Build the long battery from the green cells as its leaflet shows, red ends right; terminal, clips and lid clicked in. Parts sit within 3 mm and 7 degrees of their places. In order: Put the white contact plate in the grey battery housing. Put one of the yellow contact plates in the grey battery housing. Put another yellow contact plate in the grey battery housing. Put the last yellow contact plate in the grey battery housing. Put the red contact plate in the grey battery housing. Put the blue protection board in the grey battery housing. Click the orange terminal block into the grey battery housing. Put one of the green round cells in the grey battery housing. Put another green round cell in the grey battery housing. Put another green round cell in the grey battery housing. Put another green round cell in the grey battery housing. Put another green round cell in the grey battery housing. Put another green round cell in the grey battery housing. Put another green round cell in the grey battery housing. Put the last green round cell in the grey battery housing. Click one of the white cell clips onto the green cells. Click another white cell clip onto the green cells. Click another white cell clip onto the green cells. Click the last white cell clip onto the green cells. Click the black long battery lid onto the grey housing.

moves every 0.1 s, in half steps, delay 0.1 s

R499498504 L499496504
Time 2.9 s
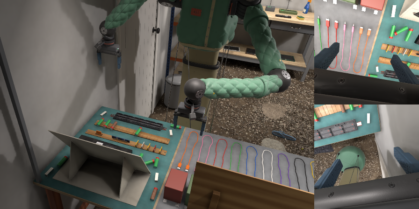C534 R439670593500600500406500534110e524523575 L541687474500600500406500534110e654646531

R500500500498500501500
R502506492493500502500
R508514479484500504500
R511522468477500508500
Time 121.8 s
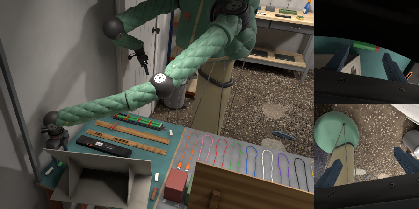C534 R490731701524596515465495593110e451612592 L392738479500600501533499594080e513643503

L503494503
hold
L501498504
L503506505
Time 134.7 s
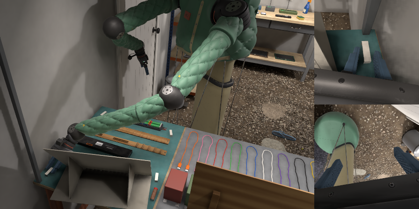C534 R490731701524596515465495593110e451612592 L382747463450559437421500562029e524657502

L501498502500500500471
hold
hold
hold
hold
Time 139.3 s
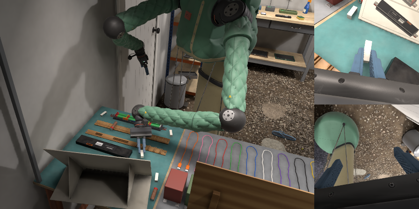C534 R490731701524596515465494593110e450611592 L491741491509559420401500489013e589668477

L499510502500498500500
L498522501
L499526502
L499522504
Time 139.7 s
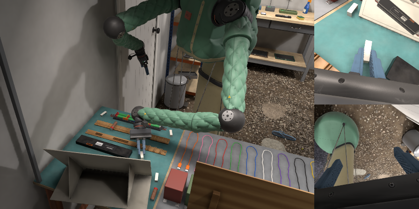C534 R490731701524596515465494593110e450611592 L490744491510559420401500488013e589669478

L501512502
L501502502499500502511
L501496502
L501496504500500500500
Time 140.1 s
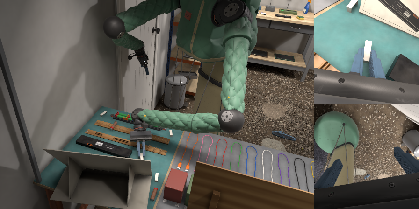C534 R490731701524596515465494593110e450611592 L490747491509559420401500488013e589670479

hold
hold
hold
L499488502e490494497
L499478502e491490494
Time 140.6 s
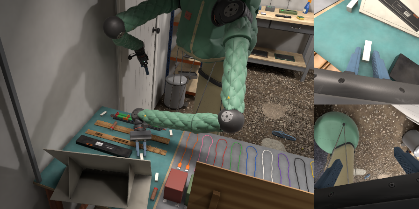C534 R490731701524596515465494593110e450611592 L490747491510559420401500488024e589671479

L501464502e494488492
L503460503500500500536e498488491
L501458502
L499462502500502500500
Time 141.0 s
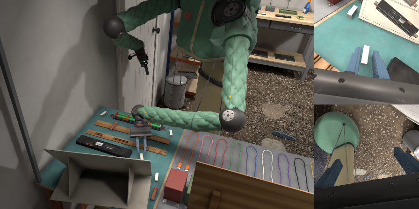C534 R490731701524596515465494593110e450611592 L490740491509559420401500488024e589668477

L498468501506510500500
L496472499515524500500
L494484498523540500500e540452465
L494494500532552498500e552442460
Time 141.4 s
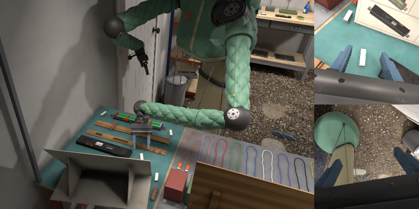C534 R490731701524596515465495593110e450611592 L490735491501564424400501500060e593664474

L494502500535558495500
L495504503536560491500
L495506505535562486500e546438467
L497504505536562482500
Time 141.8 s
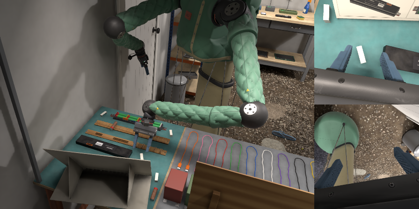C534 R490731701524596515465494593110e450611592 L488736491478581446408501539060e605652466

L499504504532562480500
L501504504531562477500
L503502503527560474500
L506500502524560471500e478458482
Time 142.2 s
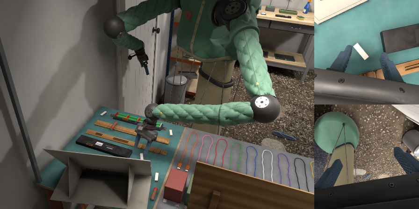C534 R490731701524596515465494593110e450611593 L488737491474593476433500574060e611640460

L508500502518560470500
L508500500516560469500
L508500500512550470500
L507498498509542475500
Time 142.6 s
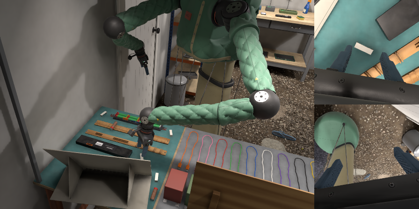C534 R490731701524596515465494593110e450611592 L490738491489599497469500595060e607633457

L506500502505528483500
L504496501501518488500
L503496503500508494500
hold
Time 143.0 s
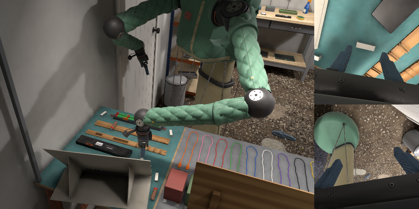C534 R490731701524596515465494593110e450612592 L490738491500600500488500599060e602632457

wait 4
L499498502
hold
hold
hold
L502516501500502500500
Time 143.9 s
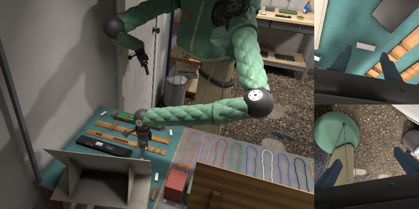C534 R490731701524596515465494593110e450612592 L490738491500600500488500599060e601632457

L502534499
L504542501e480516507
L501532502e480514507
L499516502
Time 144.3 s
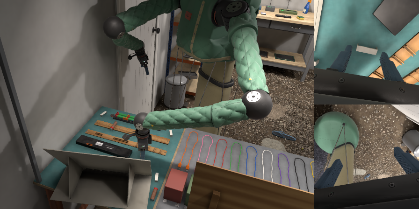C534 R490731701524596515465494593110e450612592 L491744490500600501489499599060e600634458

hold
hold
hold
L501496502
hold
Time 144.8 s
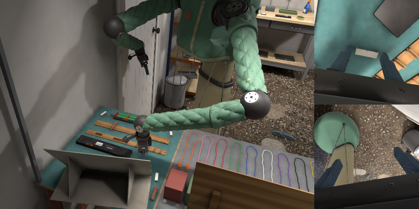C534 R490731701524596515465494593110e450612593 L491747490500600501489499599060e599635458

L501496502498502499460
L501496502498502499460
L501496502500500500460
L501498502500500500460
L501496502500500500490
